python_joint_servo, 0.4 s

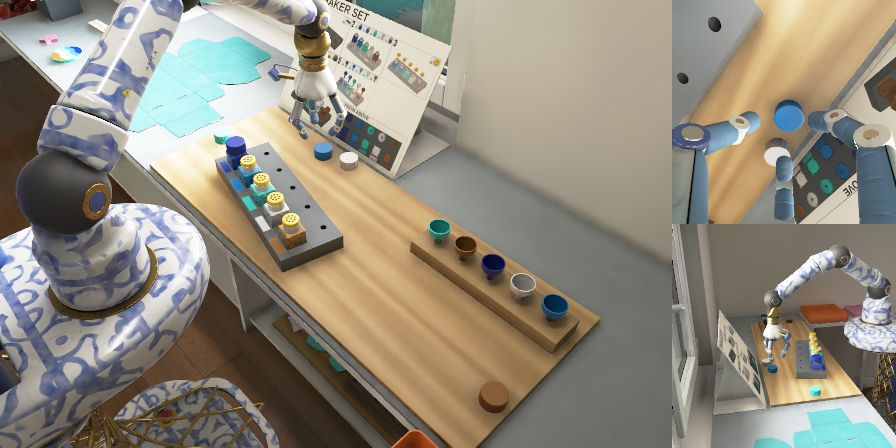R joints -26 53 -17 73 17 55 6, 611 157 93, 0 0 -100, 100 -1 0, 52, tips 0 -34 146, 30 17 147, -30 17 146. Torso joints 506. Base. Camera -40 -661 798, 47 55 -69, 75 -66 -2
arm.servo_j([-0.451, 0.932, -0.298, 1.282, 0.292, 0.967, 0.110])
arm.gripper.move(0.052)
arm.move_thumb(0.000, -0.034, 0.146)
arm.move_index(0.030, 0.017, 0.147)
arm.move_middle(-0.030, 0.017, 0.146)
torso.move(0.506)
base.move(0.000, 0.000, 0.000)

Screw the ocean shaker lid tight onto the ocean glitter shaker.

arm.servo_j([-0.391, 0.995, -0.223, 1.239, 0.237, 0.926, -0.148])
arm.move_middle(-0.029, 0.018, 0.147)
